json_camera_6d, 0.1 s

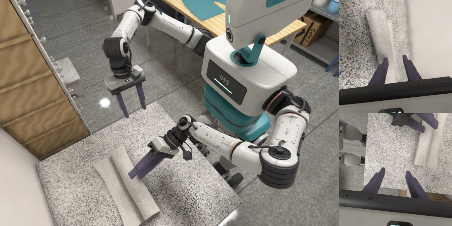R -136 -12 818, 12 72 68, -83 45 -33, 65. L -118 223 758, -70 70 14, -44 -28 -85, 45. Base. Camera 817, 0 -60 -80
{"right": {"position": [-0.136, -0.012, 0.818], "rotation": [0.546, 0.524, -0.654, -0.829, 0.448, -0.334], "gripper": 0.065}, "left": {"position": [-0.118, 0.223, 0.758], "rotation": [0.556, 0.662, -0.503, -0.442, -0.277, -0.853], "gripper": 0.045}, "base": [0.000, 0.000, 0.000]}

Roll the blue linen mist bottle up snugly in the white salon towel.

{"right": {"position": [-0.136, -0.012, 0.818], "rotation": [0.546, 0.524, -0.654, -0.829, 0.448, -0.334], "gripper": 0.065}, "left": {"position": [-0.117, 0.229, 0.768], "rotation": [0.555, 0.663, -0.503, -0.441, -0.278, -0.853], "gripper": 0.045}, "base": [0.000, 0.000, 0.000]}
